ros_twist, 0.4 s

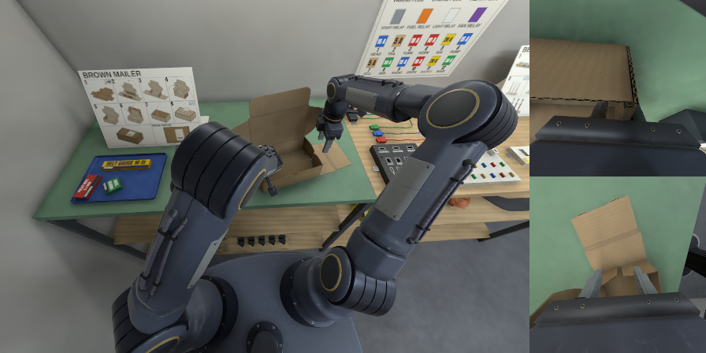R 519 -313 104, 0 0 -100, -100 7 0, 57. L 479 -50 23, 46 11 -88, -18 98 3, 31. Base. Head -9 56. Camera 41 -13 651, 55 -9 -83, -16 -99 0

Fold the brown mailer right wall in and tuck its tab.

right_twist: {linear: {x: 0.009, y: -0.135, z: -0.012}, angular: {x: 0.00, y: 0.01, z: -1.12}}
right_gripper: {position: 0.000}
left_twist: {linear: {x: 0.000, y: 0.000, z: 0.000}, angular: {x: 0.00, y: 0.00, z: 0.00}}
left_gripper: {position: 0.031}
cmd_vel: {linear: {x: 0.000, y: 0.000}, angular: {z: 0.000}}
head: {pan: 0.00, tilt: 0.00}
